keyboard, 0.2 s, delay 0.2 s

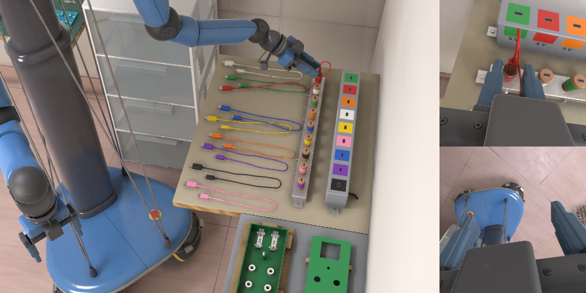R -406 1166 673, 0 100 0, -79 0 -62, 94. L 252 1308 1357, 80 58 -17, -21 0 -98, 26. Base. Camera 1387, -3 78 63, 100 3 0

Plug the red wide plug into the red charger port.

L> a17 r16 w2 i1 q1 j9
